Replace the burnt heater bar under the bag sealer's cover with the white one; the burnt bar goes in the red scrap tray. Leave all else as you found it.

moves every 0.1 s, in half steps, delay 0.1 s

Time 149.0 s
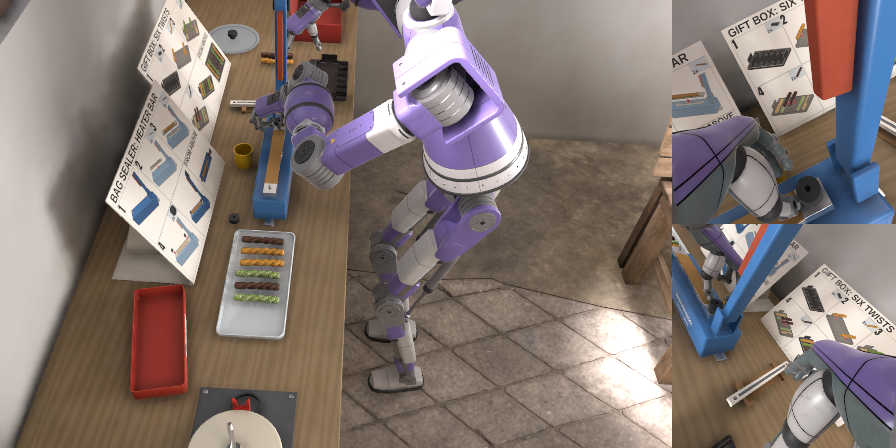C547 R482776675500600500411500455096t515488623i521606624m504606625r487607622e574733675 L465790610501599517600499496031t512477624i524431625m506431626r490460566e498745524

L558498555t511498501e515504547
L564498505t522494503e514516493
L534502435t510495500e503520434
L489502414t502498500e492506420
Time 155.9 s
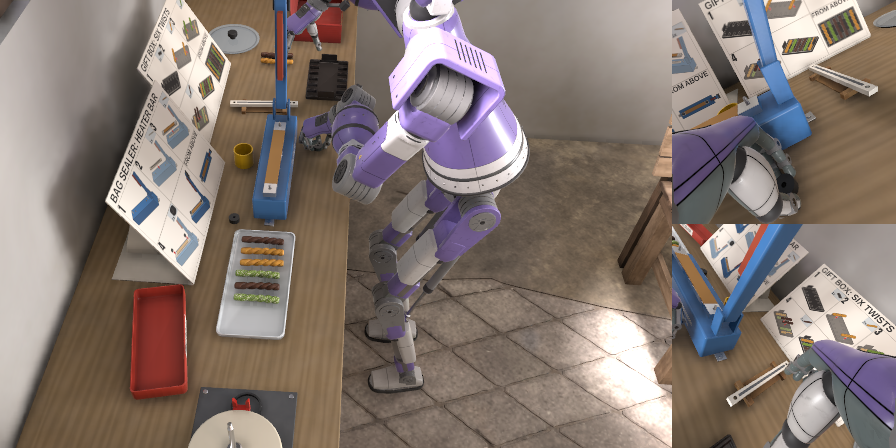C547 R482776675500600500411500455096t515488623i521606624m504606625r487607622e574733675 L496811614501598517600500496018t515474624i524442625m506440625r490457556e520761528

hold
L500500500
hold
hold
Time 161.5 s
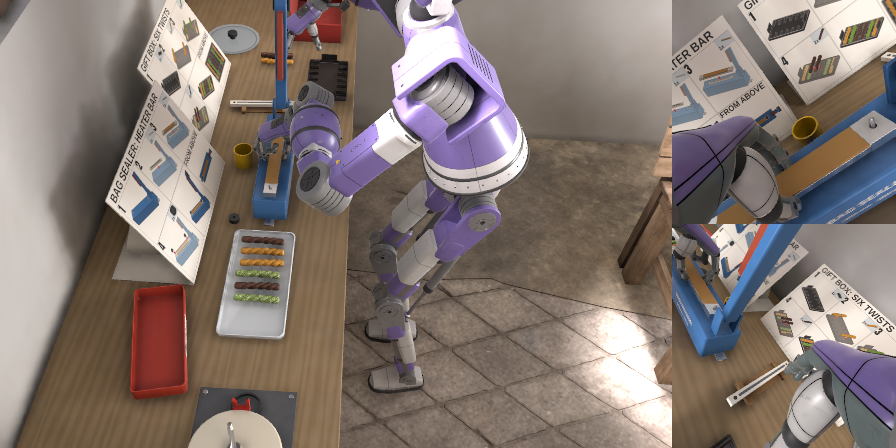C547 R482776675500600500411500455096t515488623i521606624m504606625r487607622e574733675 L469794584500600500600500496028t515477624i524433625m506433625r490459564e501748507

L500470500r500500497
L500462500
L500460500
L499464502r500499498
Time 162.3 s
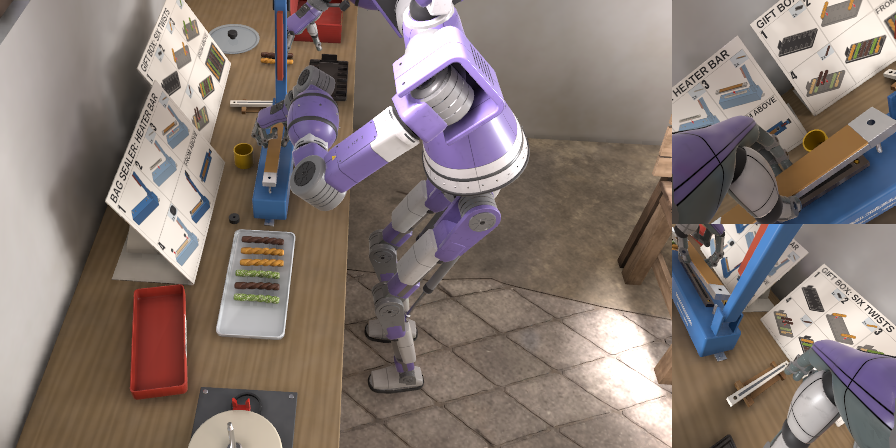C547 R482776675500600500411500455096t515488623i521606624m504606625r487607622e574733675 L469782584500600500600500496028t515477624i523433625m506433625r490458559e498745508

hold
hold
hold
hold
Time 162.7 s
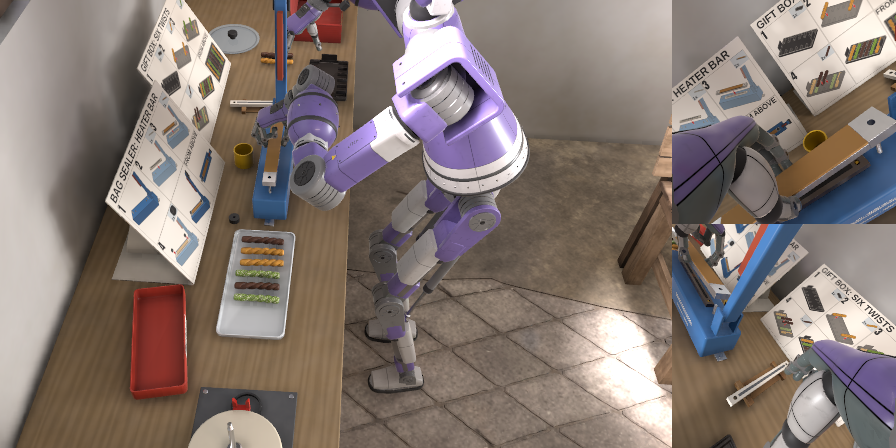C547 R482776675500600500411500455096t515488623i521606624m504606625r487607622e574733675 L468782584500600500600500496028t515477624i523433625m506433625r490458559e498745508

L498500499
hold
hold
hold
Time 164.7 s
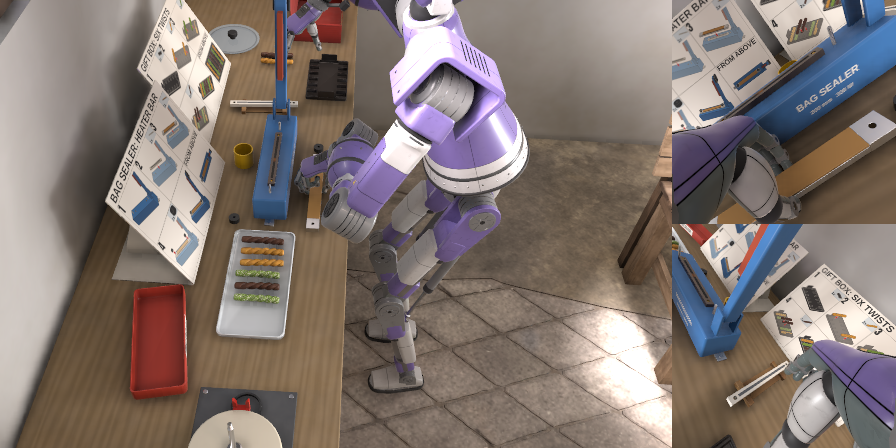C547 R482776675500600500411500455096t515488623i521606624m504606625r487607622e574733675 L495812572500600500600500496028t515477624i523433625m506433625r490458559e514756495

Lt502494500i500503500m500503499
hold
L500500500
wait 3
Lt501495499
L500502500t501498500i500501500m500501500
Lt500501500i500499500m500499500
Lt500501500
Lt500502500i500498500m500498500
Lt500503500i500497500m500497500
Lt500504500i500496500m500496500
Lt500505500i500496500
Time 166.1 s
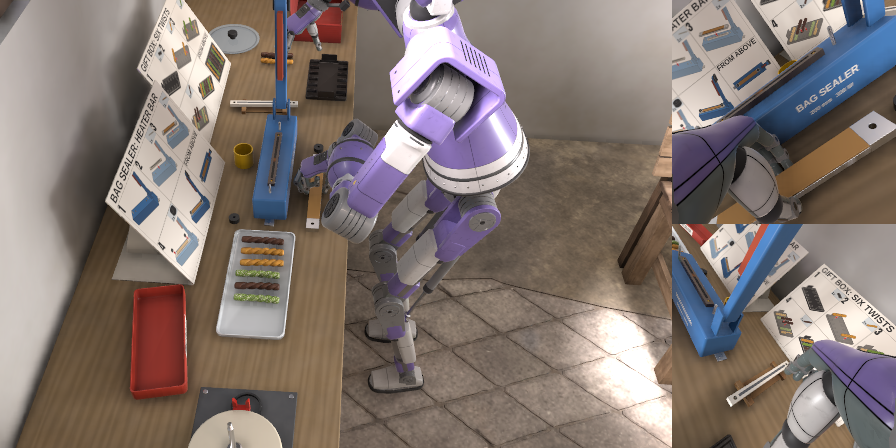C547 R482776675500600500411500455096t515488623i521606624m504606625r487607622e574733675 L495812572500600500600500496032t515478625i524431626m506431625r490458559e514756495

Li500497500m500499500
Lt500504500i500497500
hold
hold
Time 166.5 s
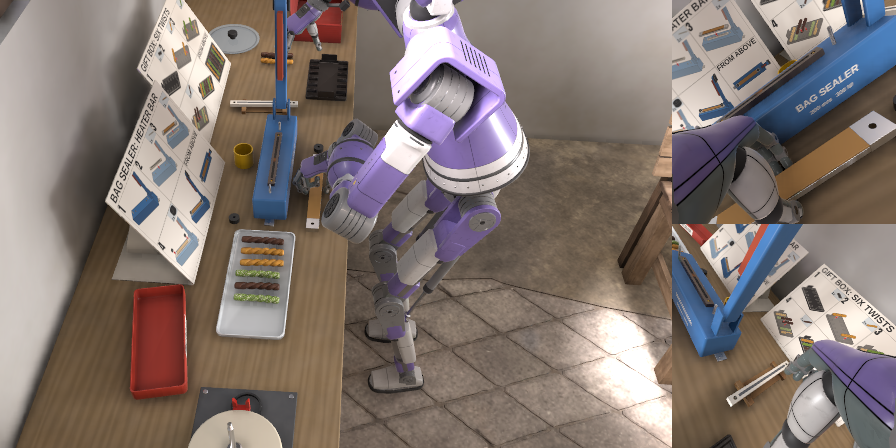C547 R482776675500600500411500455096t515488623i521606624m504606625r487607622e574733675 L495812572500600500600500496039t515482624i524427625m506428625r490458559e514756495

L500500500i500499500
L500482500t500499500r500501507
L500458500t501493499i500503499m500502499r500501506
L500432500t501492499r500500502
L497418500t500499500i500501500m500499500r500500502e476484503
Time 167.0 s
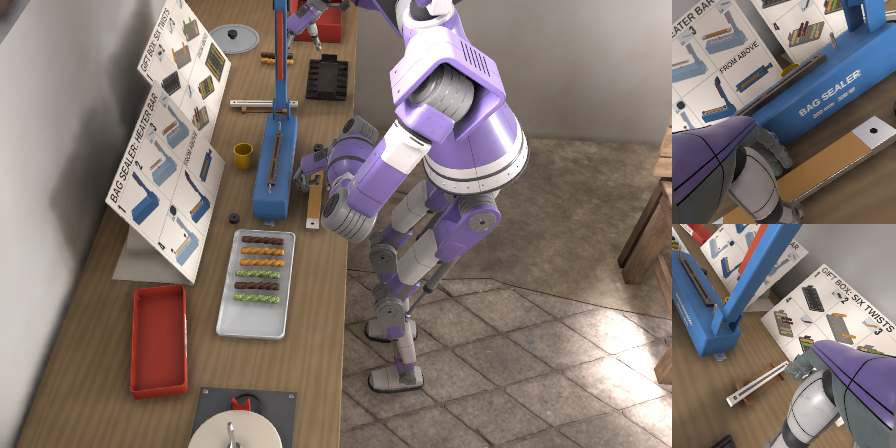C547 R482776675500600500411500455096t515488623i521606624m504606625r487607622e574733675 L495808572500600500600500496038t515481624i524427625m506429625r490460564e514755495

L484412507t500501501i500499501e464480514
L465416517e459478523
L443440527i500499500e460476532
L422466536e462476533
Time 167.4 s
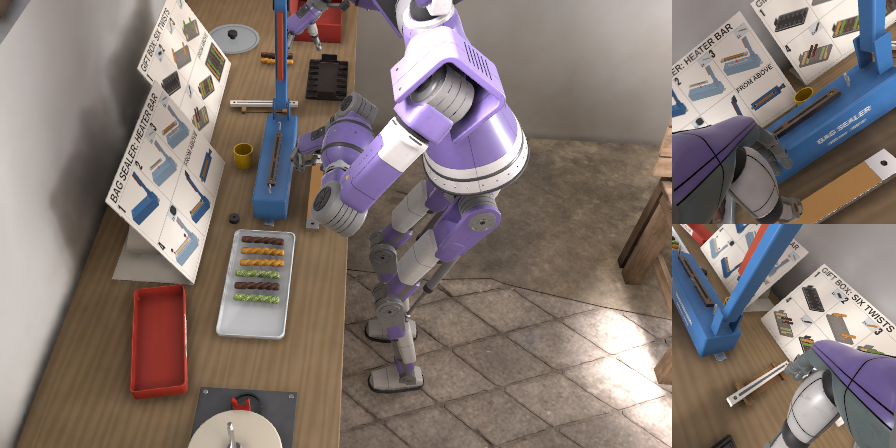C547 R482776675500600500411500455096t515488623i521606624m504606625r487607622e574733675 L492790573500600501600500496036t515479625i524428626m506428625r490460566e508752497

L416486537e467478532
L421494535e471482531
L434506531e481486526
L449520523
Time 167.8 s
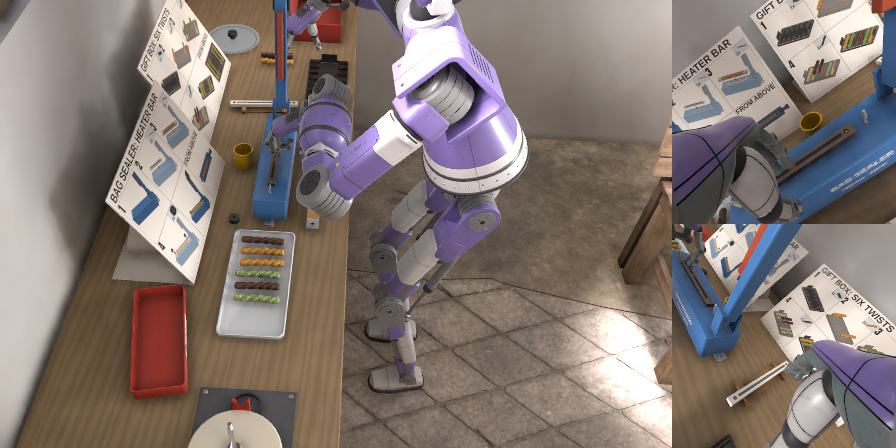C547 R482776675500600500411500455096t515488623i521606624m504606625r487607622e574733675 L476786580500600500600500496036t515479625i524428625m506428625r490460566e500747504

L467530514
L485538506
L496536502
L500526500
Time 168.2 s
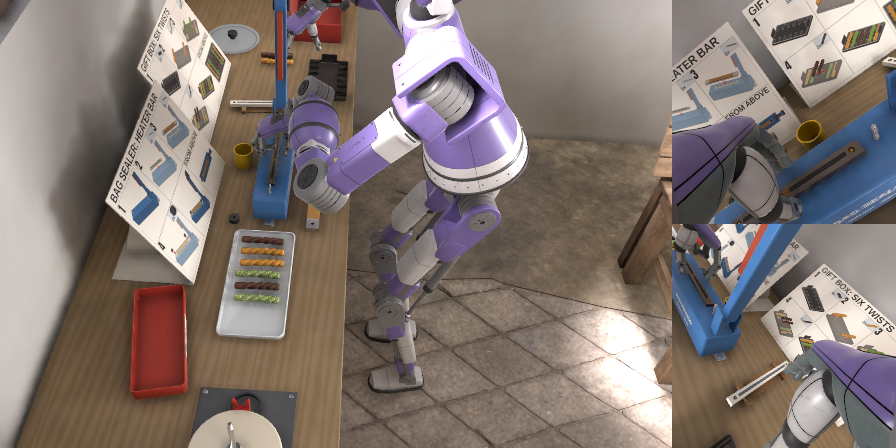C547 R482776675500600500411500455096t515488623i521606624m504606625r487607622e574733675 L468791584500600500600500496036t515479625i524428625m507428625r490460566e500747507

L500516500
hold
hold
Lt500497499i500501500m500501500
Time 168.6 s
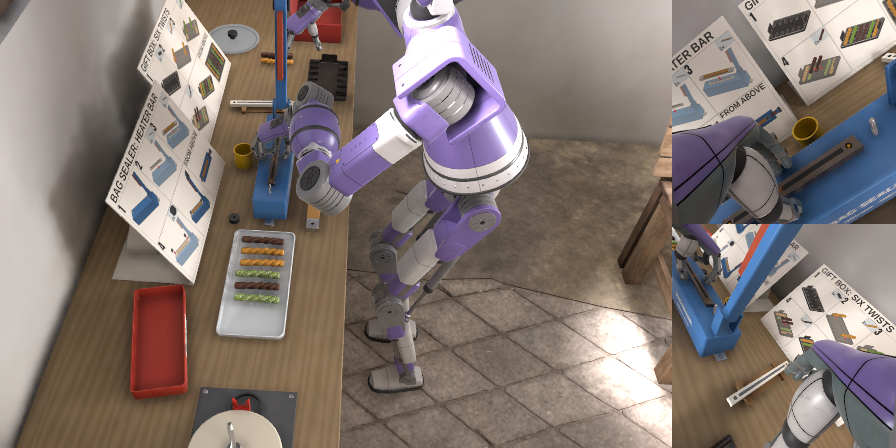C547 R482776675500600500411500455096t515488623i521606624m504606625r487607622e574733675 L468794584500600501600500496036t515479625i524428625m506428625r490460566e501748507

Lt500494500i500505500m500504500
hold
Li500505500m500504500
Lt501493499i500505500m500504500
Li500505500m500504500
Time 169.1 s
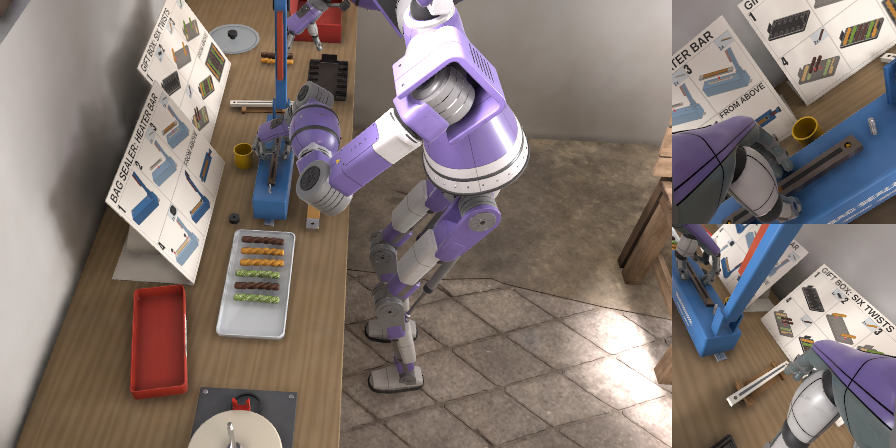C547 R482776675500600500411500455096t515488623i521606624m504606625r487607622e575733675 L468794584501600501600499496030t514477625i524432625m506432625r490460566e501748507

Li500505500m500504500
Lt500494500i500505500m500504500
Li500505500m500505500
Lt500496500i500506500m500505500
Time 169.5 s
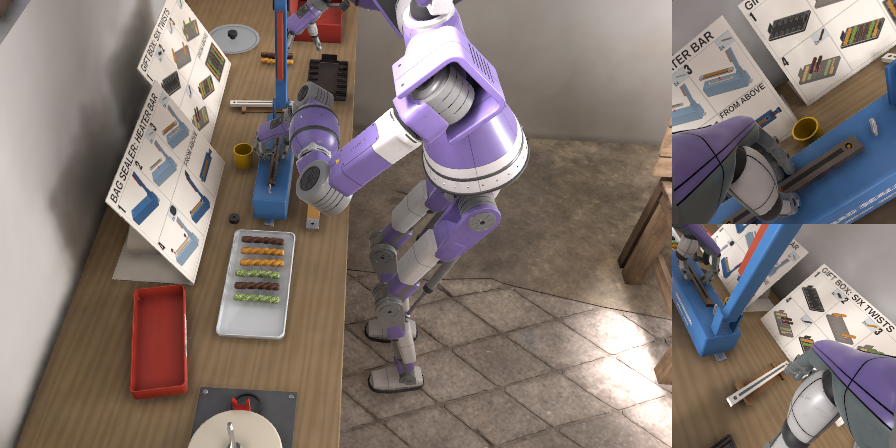C547 R482776675500600500411500455096t515488623i521606624m504606625r487607622e574733675 L468794584500600501600500496020t515473624i524438626m506437625r490460566e501748507

Lt500495500i500506500m500505500
Lt500499500i500500499m500505500
Lt500493498i499503499m500501499
Lt501486496i498506498m499503498r500500497
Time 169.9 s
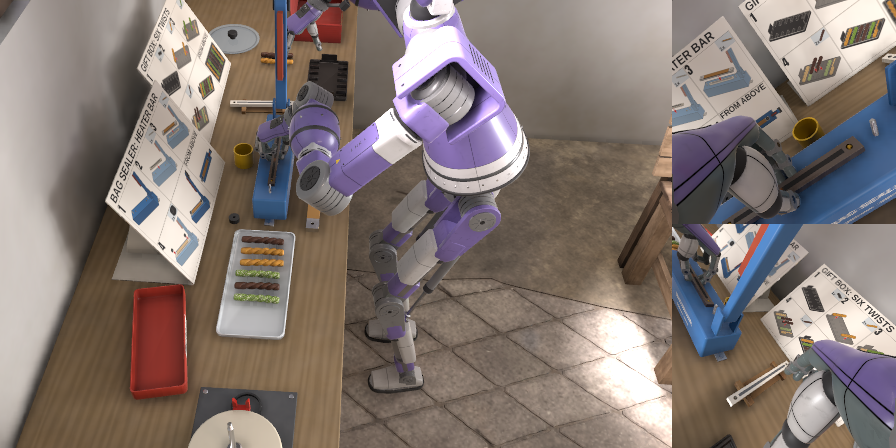C547 R482776675500600500411500455096t515488623i521606624m504606625r487607622e574733675 L468794584500600501600500496015t515472625i524442626m507442626r490460566e501748507

Lt501480494i498509497m499506496
L501502498r500500497
L501494498i499509497m500508497r500500497
L501480498
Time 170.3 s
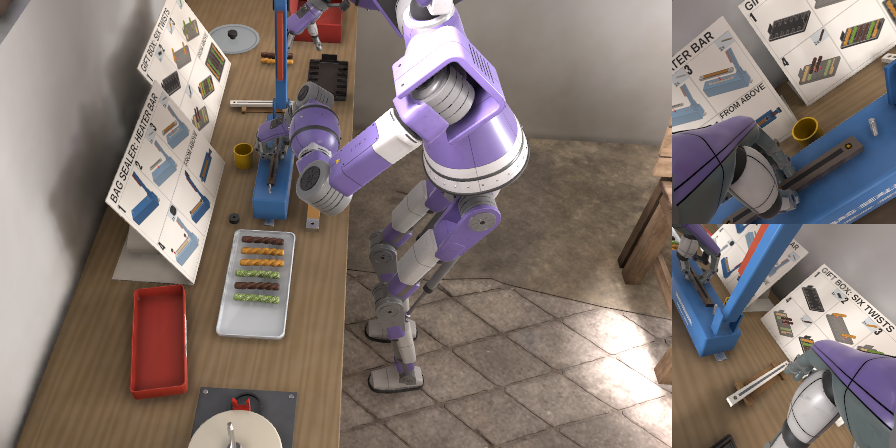C547 R482776675500600500411500455096t515488623i521606624m504606625r487607622e574733675 L468794584500600501600500496013t515470624i523442626m506441625r490460563e501748507

L500466500r500500497e487486500
L498460499e484484500
L500460497m499508496r500499497e486486501
L500462497
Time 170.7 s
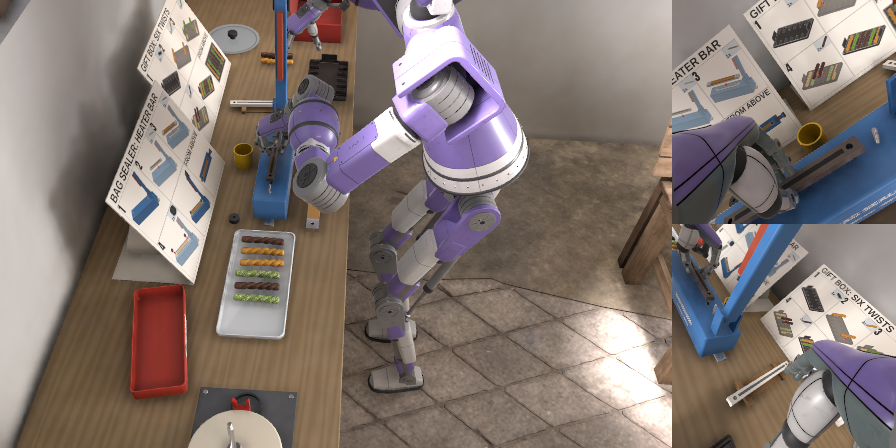C547 R482776675500600500411500455096t515488623i521606624m504606625r487607622e574733675 L468788584500600500600500496013t515470624i524442626m507441625r490460560e499746507

L499464492
L496472468r500499498
L491486440500498500500
L487496413e512486418
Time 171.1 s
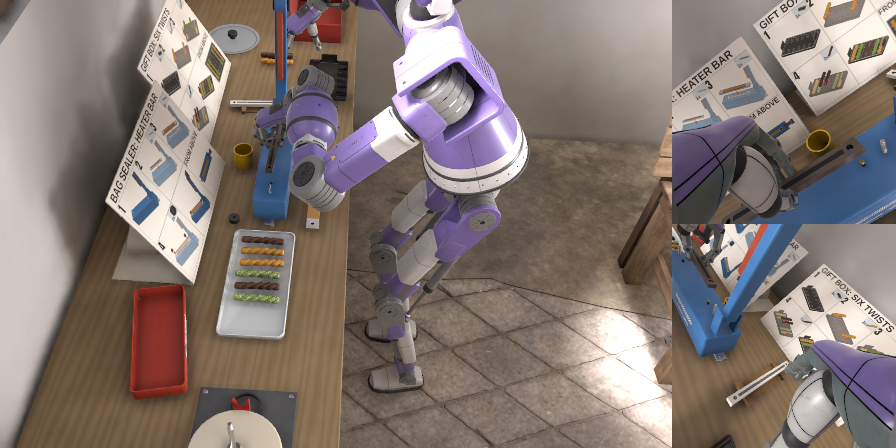C547 R482776675500600500411500455096t515488623i521606624m504606625r487607622e574733675 L468781581500600500600500496013t515470624i524442626m506441625r490458557e497744505

L485502401498496499500e518482405
L484502395e526478401
L484502392500496500500e536474399
L484502392500496500500e540470403
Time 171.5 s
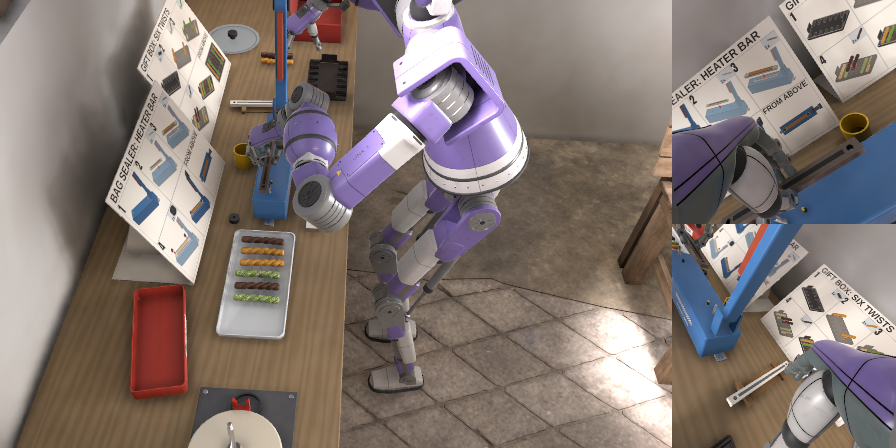C547 R482776675500600500411500455096t515488623i521606624m504606625r487607622e574733675 L465781562500600500600500498013t515470624i524442626m506441625r490458556e501741486

L484502392e545464407
L484502392498496499500e548460412
L484500392500496500500e551456418
L484502392500496500500e553454425
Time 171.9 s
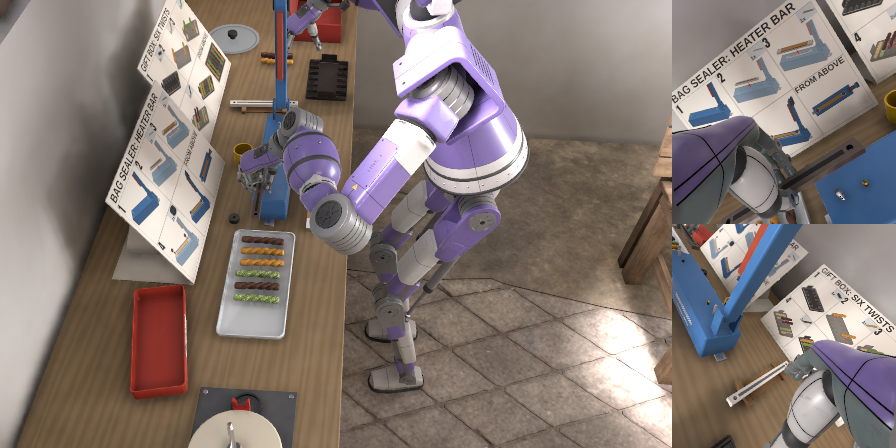C547 R482776675500600500411500455096t515488623i521606624m504606625r487607622e575733675 L462781539500600500600500501013t515470624i524442626m506441625r490458556e510733467

L486502393500496500500
L484502395500496500500
L486504393500496500500t503482494i498510496r500499500
L484502392500496500500
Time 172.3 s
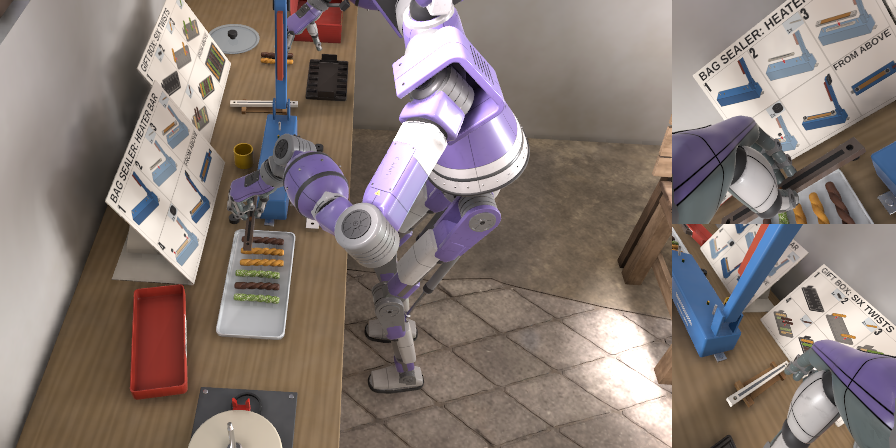C547 R482776675500600500411500455096t515488623i521606624m504606625r487607622e575733675 L458782517500600500600500503013t515470624i524442626m506441625r490458556e522724453

L483500394500496500500
L483500394
L484502395500496500500
L480504394
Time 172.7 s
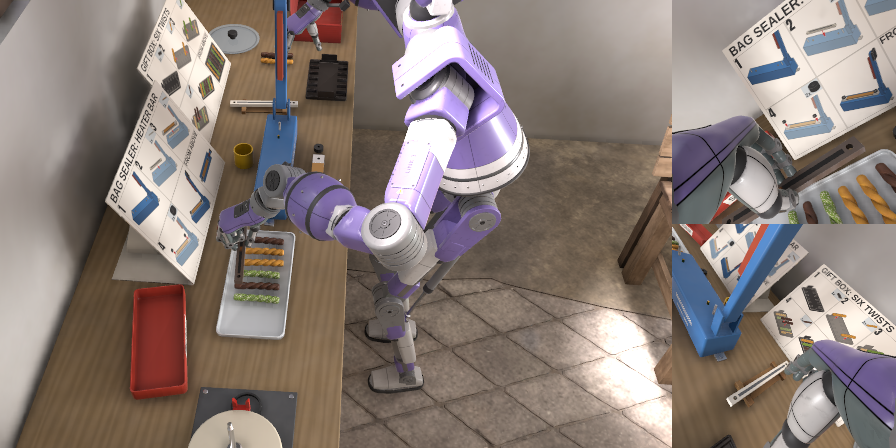C547 R482776675500600500411500455096t515488623i521606624m504606625r487607622e575733675 L455782495500600500600500506013t515470624i524442625m506442625r490457556e532715444

L474504394500496503500
L455508404499494504500e501486496
L435516422498492506500e475504508
L417520440498494509500
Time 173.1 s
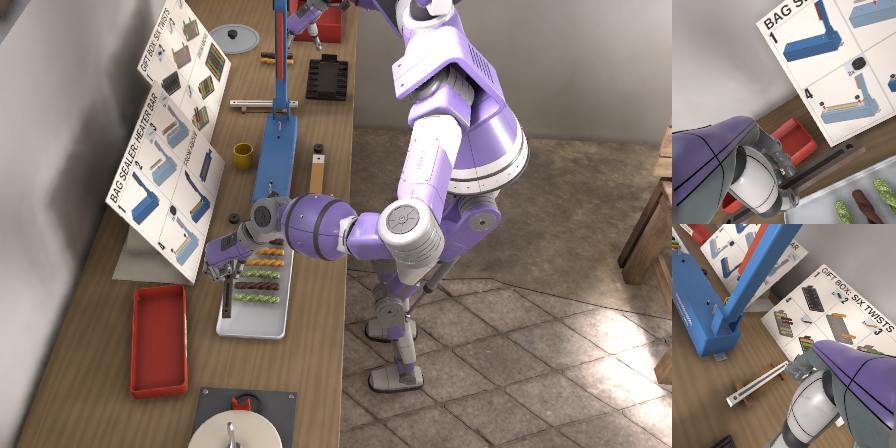C547 R482776675500600500411500455096t515488623i521606624m504606625r487607622e574733675 L449783473499600500600501509013t515470624i524442625m506442625r490457556e537709442

L412522449499494510500
L416522457499494510500
L423518464497494510500
L432516469498496509500
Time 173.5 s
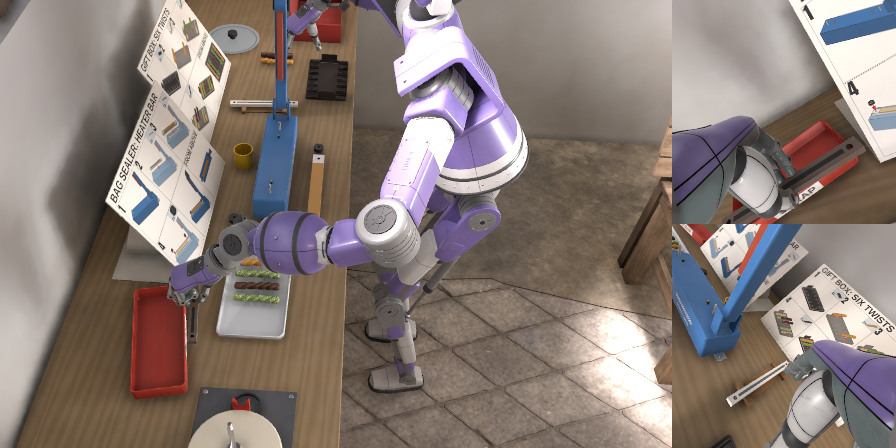C547 R482776675500600500411500455096t515488623i521606624m504606625r487607622e574733675 L431787462493600500599507513013t515470624i524442625m506442625r490457556e527715446

L440514472498496509500
L448514477498496506500
L460512482498496506500
L475506489
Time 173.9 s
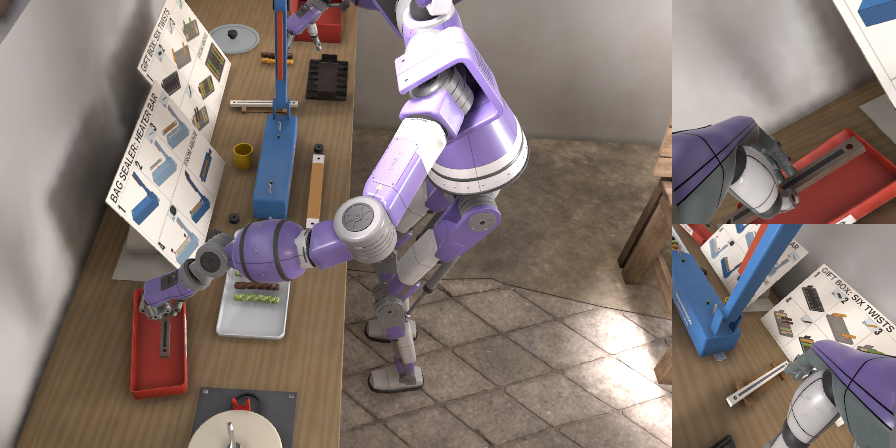C547 R482776675500600500411500455096t515488623i521606624m504606625r487607622e574733675 L419791456488599498598512516013t515470624i524442625m506442625r490457556e518719452

hold
hold
hold
L499522502
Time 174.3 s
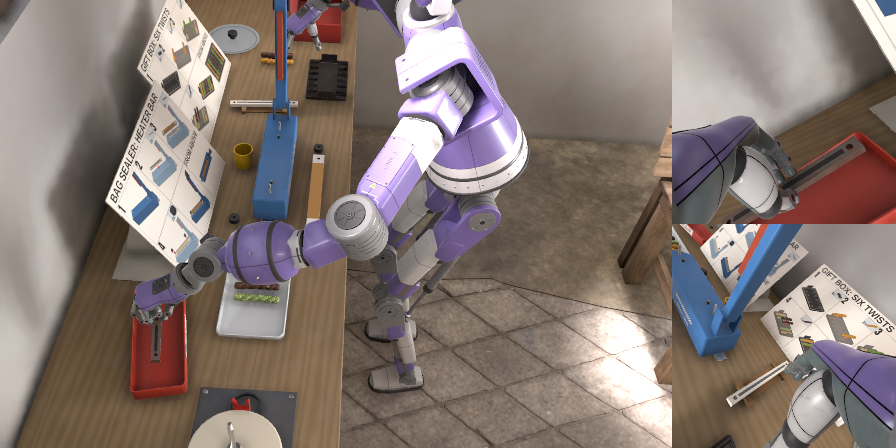C547 R482776675500600500411500455096t515488623i521606624m504606625r487607622e574733675 L415791454486599498598514517013t515470624i524442625m506442625r490457556e516720454

L496546502
L495560503
L496556502
L499550502
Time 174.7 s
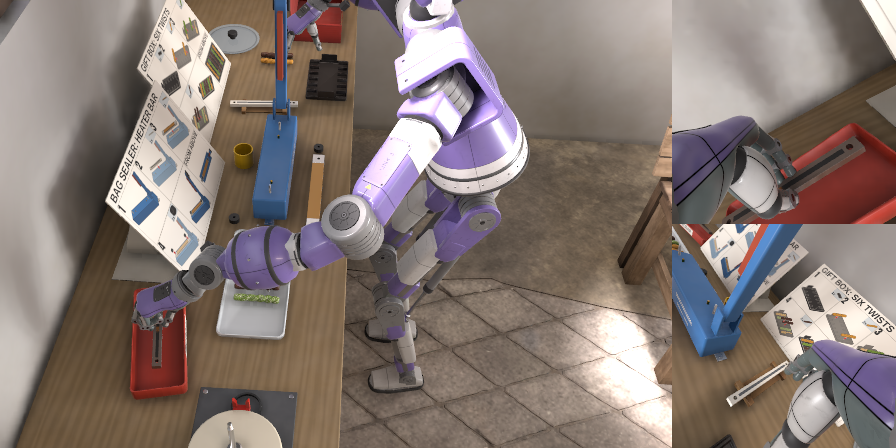C547 R482776675500600500411500455096t515488623i521606624m504606625r487607622e574733675 L415799454486599498598514517013t515470624i524442625m506442625r490457556e513724458

L500542500
L500534500
L501524498
L500512500
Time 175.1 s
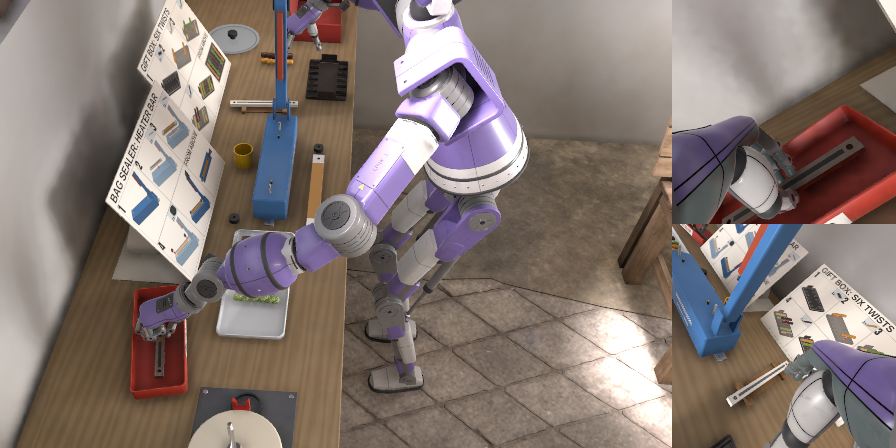C547 R482776675500600500411500455096t515488623i521606624m504606625r487607622e574733675 L415808455486599498598514517013t515470624i524442625m506442625r490457556e511729463

hold
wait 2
Rr500499500 L500500500
Ri501500500m501500500r500480501
Ri502500500r501448487
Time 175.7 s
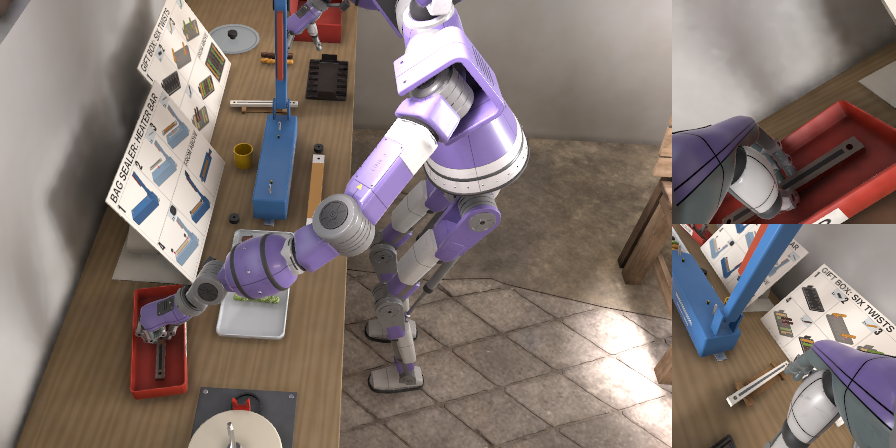C547 R482776675500600500411500455096t515488623i521606624m504606625r487606622e574733675 L415810455486599498598514517013t515470624i524442625m506442625r490457556e510730464

Ri502500500m502500500r502438457
Rr502459447
Rr502487462
Rr501498487
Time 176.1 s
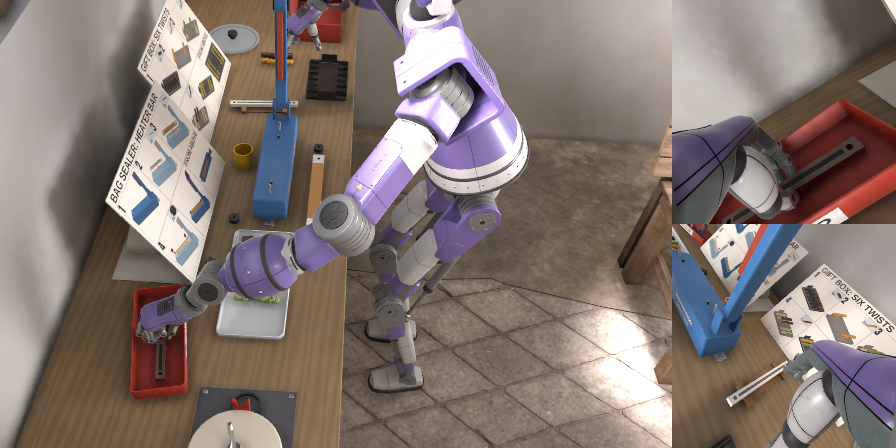C547 R482776675500600500411500455096t515488623i523606624m506606625r489541583e574733675 L415810455486599498598514517013t515470624i524442625m506442625r490457556e510730464

Rr500500495
Rt500503501i501494501m500497500 Lt502487496i498507497m500506497
Rt500508501i501489501m500492500 Lt501495499i499503499m500502499
Rt500512501i500486501m500488500 Lt500501500i500499500m500499500
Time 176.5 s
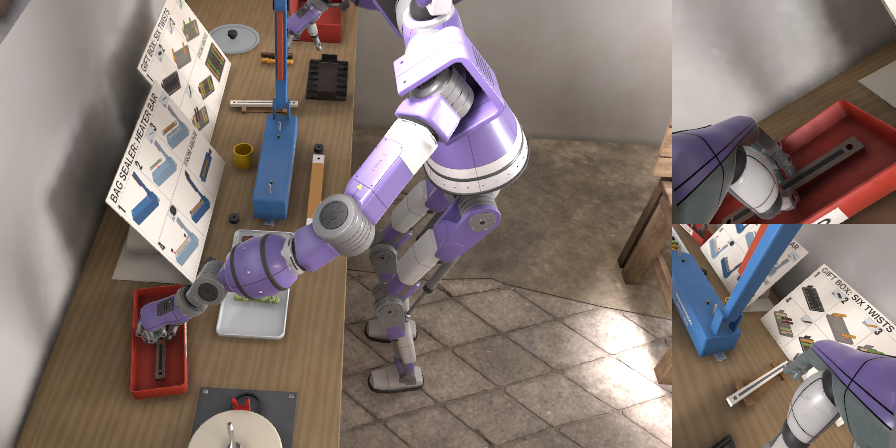C547 R482776675500600500411500455096t515488623i523604625m506606625r490540567e574733675 L415810455486599498598514517013t515470624i524442625m506442625r490457556e510730464

Rt500512500i500488500m500488500 Lt500501500i500499500m500498500
Rt500511500i500489500m500488500 Lt500501500i500498500m500498500
Rt500512500i500489500m500488500 Lt500502500i500498500m500498500
Rt500514500i500488500m500488500 Lt500505500i500493500m500493500r500501501
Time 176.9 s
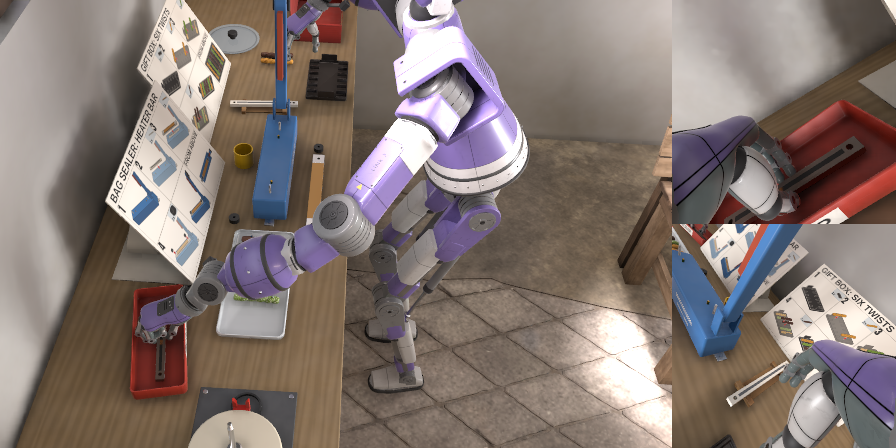C547 R482776675500600500411500455071t515503624i524587626m506591625r490540566e574733675 L415810455486599498598514517017t515472624i524440625m506440625r490457556e510730464

Rt500512500i500488500m500488500 Lt500507500i500490500m500491500r500501505
Rt500511500i500495500m500488500 Lt500503500r500503506
Rt500502500i500496500m500495500 Lr500502507
Rt500502500m500496500 Lr500501505
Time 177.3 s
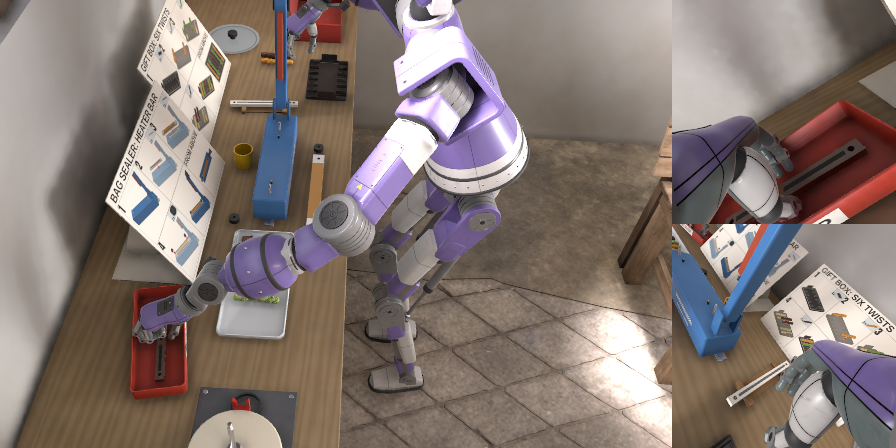C547 R482776675500600500411500455041t515518624i524573626m506575625r490540566e574733675 L415810455486599498598514517031t515477624i524431625m506431625r490459560e510730464

Rt500499500i500499500m500499500
Rt500509499i499495499m500495499r500500499 Lr500500502
Rt500502500i500499500m500499500
Rt500506499i500497499m500497499
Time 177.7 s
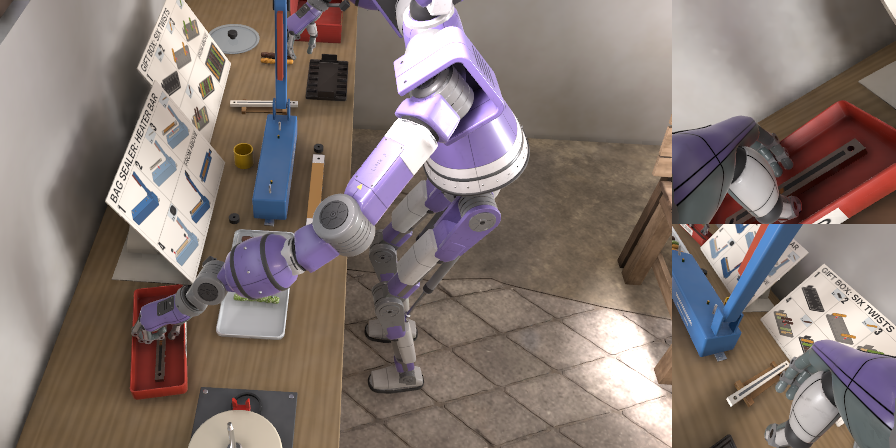C547 R482776675500600500411500455036t515521624i524571625m506571625r490540566e574733675 L415810455486599498598514517032t515477624i524430625m506430625r490460565e510730464

Rt500499500i500502500m500502500
Ri500502500r500500501 L500496500
L500476500
R498502499500498500500 L500450500e513470469
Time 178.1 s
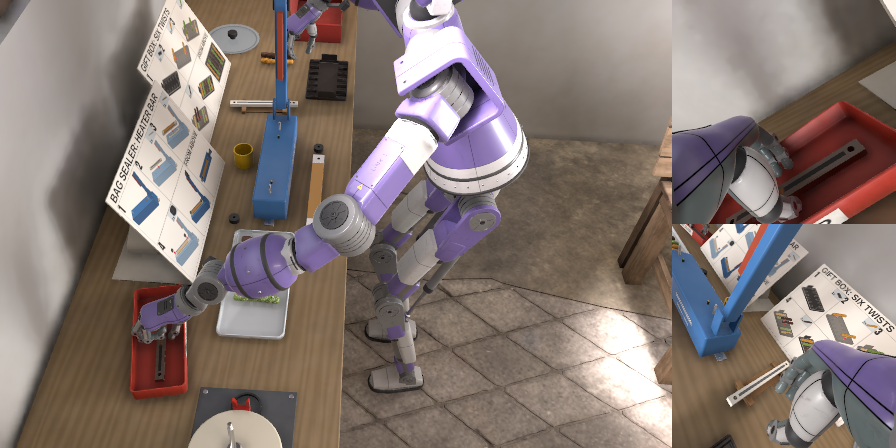C547 R482776675500600500411500455033t515523624i523571625m506571625r490540566e574733675 L415808455486599498598514517032t515477624i524430625m506430625r490460566e511729463

R488508492500484500500 L505424507501502498500
R475516486500470500500 L517416520500504497500
R468522486500462500500 L538432542501504496500
R466524484500460500500 L556454563501506496500
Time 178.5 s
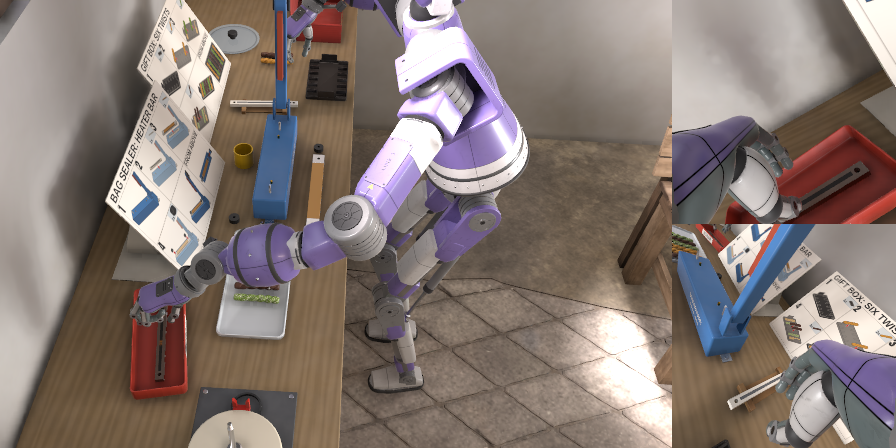C547 R479778673500600500418500443034t515523624i523571625m506572625r490540566e571732677 L417794457487599497598513515032t515477624i524430625m506430625r490460566e515722456

R467522483500460500500 L566476577501508493500
R467520483500460500500 L570486581501510493500
R466520482500460500500 L574492583501510493500
R466522482500460500500 L572492582501510493500
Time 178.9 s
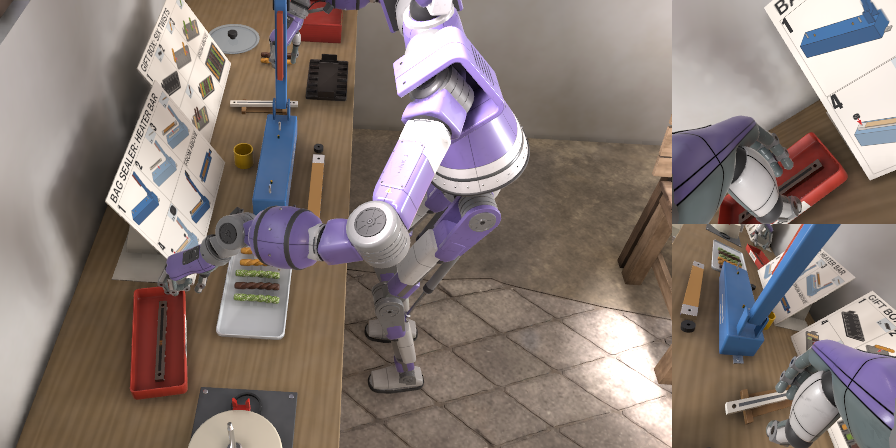C547 R472783670501600500438501422034t515523624i523571625m506572625r490540566e558730681 L431789473491600498599510510032t515477624i524430625m506430625r490460566e524719449

R466522482499460502500 L572490585502510491500
R467520483499462502500 L570492581502510491500e514492493
R467522480500462500500 L567492578501508493500e510494495
R466522482500460500500 L563492574501508493500
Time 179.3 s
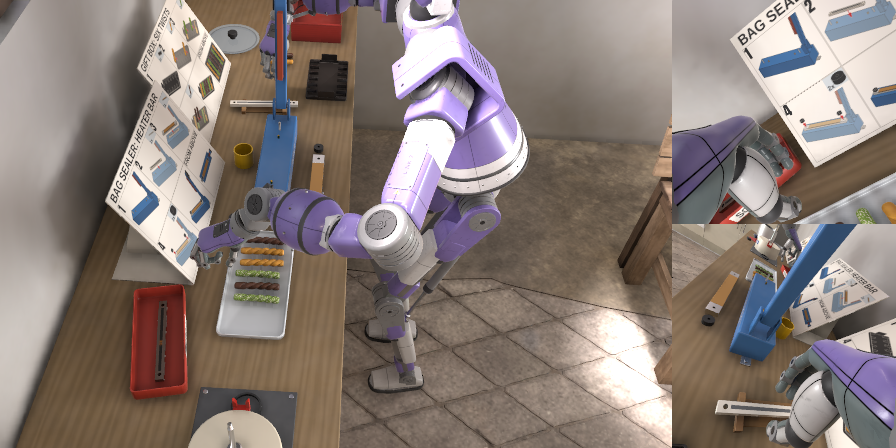C547 R465787666500600500463500407034t515523624i523571625m506572625r490540566e544731680 L446786490495600499600505503032t515477624i524430625m506430625r490460566e529717446

R466524482500460500500 L557496566501508493500
R466522482502460501500 L549494557502508494500
R466522482502460501500 L542494549502506494500
R470518483500464500500 L534496537501504496500
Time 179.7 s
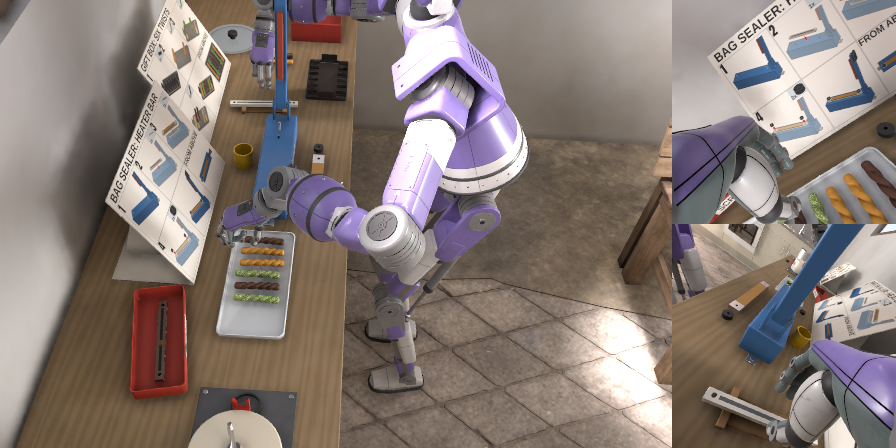C547 R458792662500600500491500400034t515523624i523571625m506572625r490540566e528735673 L457785503499600500600501498032t515477624i524430625m506430625r490460566e530718446

R481512489500478500500 L520498522
L506500508
R500500500
hold
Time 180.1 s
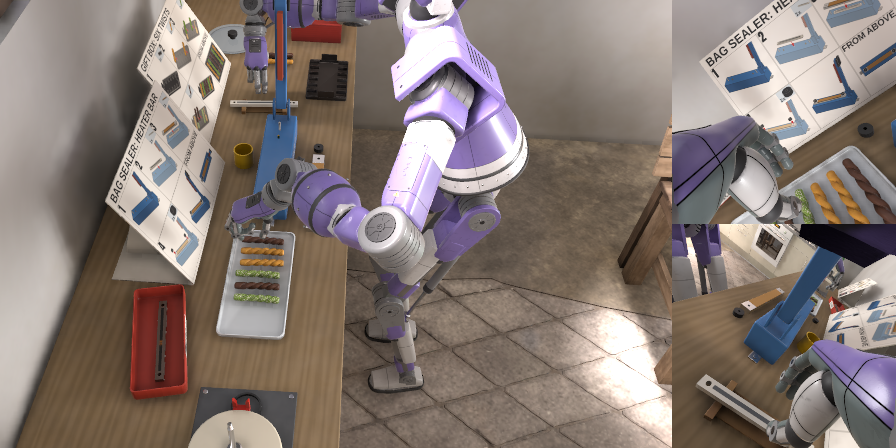C547 R455794660500600500505500400034t515523624i523571625m506572625r490540566e519735668 L461785507500600500600500497032t515477624i524430625m506430625r490460566e530719447

R500502500
R501518498
R503534497
R504544495500502500500
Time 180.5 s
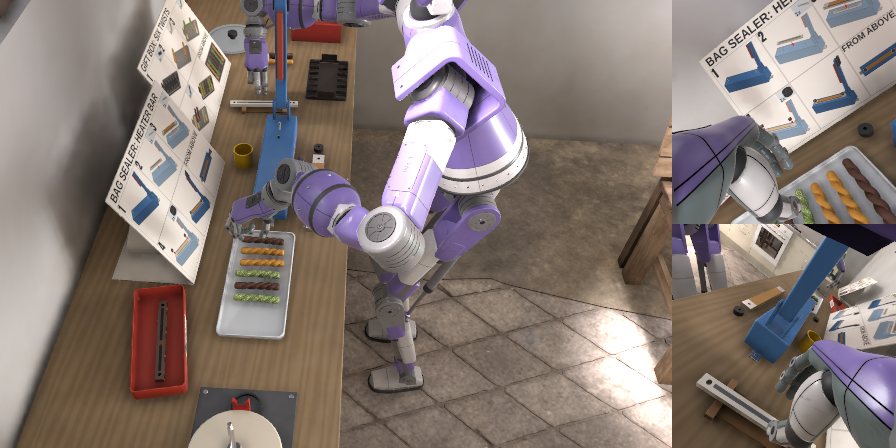C547 R455796660500600500504500400034t515523624i523571625m506572625r490540566e519736668 L461785507500600500600500497032t515477624i524430625m506430625r490460566e530719447

R503544497
R503540500
R500534500
R500526500
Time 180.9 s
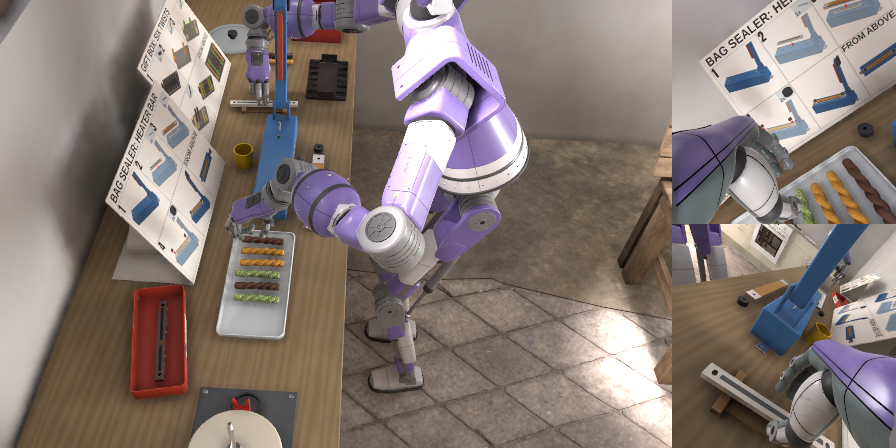C547 R455805660500600500504500400034t515523624i523571625m506572625r490540566e518738665 L461785507500600500600500497032t515477624i524430625m506430625r490460566e530719447

R501520498
R500512500
hold
hold
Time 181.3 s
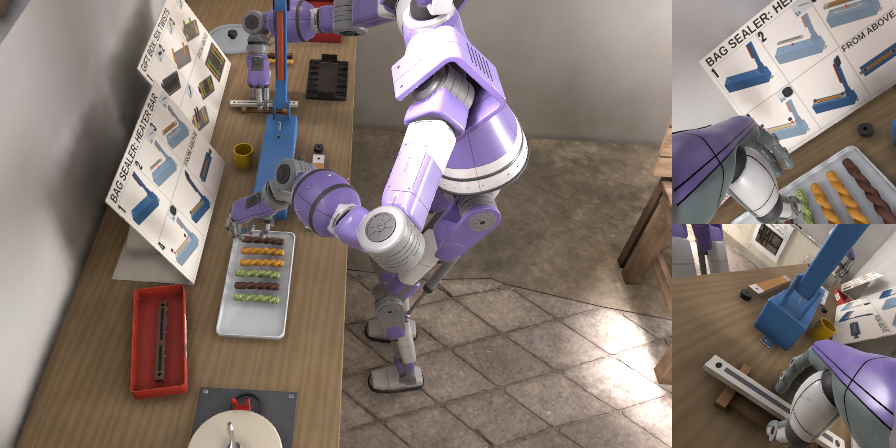C547 R455809660500600500504500400034t515523624i523571625m506572625r490540566e516739663 L461784507500600500600500497032t515477624i524430625m506430625r490460566e530719447

hold
Rt500502500i500498500m500498500
Rt500504500i500496500m500496500
Ri500496500
Rt500503500i500496500m500496500
